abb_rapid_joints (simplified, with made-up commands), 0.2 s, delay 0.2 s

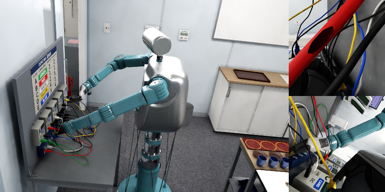R joints 74 33 -97 82 19 9 -25, 598 -25 253, 88 36 -31, -38 93 0, 3, tips 16 35 124, 16 60 125, 7 45 62. L joints 65 11 -108 29 2 26 17, 643 99 67, 72 -8 -69, 10 100 -1, 0, tips 18 -37 124, 16 -59 126, 7 -45 63. Torso joints 419. Base. Camera 166 1502 1138, -4 -89 -46, -99 -1 10
T_ROB_R: MoveAbsJ [73.9,32.8,-97.4,82.1,19.2,8.8,-24.6], v10, fine, tool0;
T_ROB_R: g_MoveTo 2.7;
T_ROB_R: Set_thumb [15.6,34.9,124.1];
T_ROB_R: Set_index [15.9,60.4,125.2];
T_ROB_R: Set_middle [7.0,44.8,62.3];
T_ROB_L: MoveAbsJ [65.0,11.0,-108.1,29.1,2.1,26.0,16.8], v10, fine, tool0;
T_ROB_L: g_MoveTo 0.4;
T_ROB_L: Set_thumb [17.8,-37.0,123.9];
T_ROB_L: Set_index [15.7,-59.5,125.9];
T_ROB_L: Set_middle [6.9,-45.5,62.6];
Set_torso [419.2];
Set_base [0.0,0.0,0.0];

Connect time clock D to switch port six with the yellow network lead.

T_ROB_R: MoveAbsJ [74.1,32.2,-97.9,80.8,19.3,9.6,-24.2], v30, fine, tool0;
T_ROB_R: g_MoveTo 0.0;
T_ROB_R: Set_thumb [16.9,41.9,122.0];
T_ROB_R: Set_index [16.9,53.5,123.1];
T_ROB_R: Set_middle [6.9,44.9,62.2];
T_ROB_L: MoveAbsJ [64.0,7.3,-108.1,20.8,2.0,30.0,17.1], v200, fine, tool0;
T_ROB_L: g_MoveTo 0.0;
T_ROB_L: Set_thumb [20.9,-75.6,103.0];
T_ROB_L: Set_index [24.3,-20.2,102.6];
T_ROB_L: Set_middle [6.9,-45.5,62.5];
Set_base [0.1,0.0,0.0];
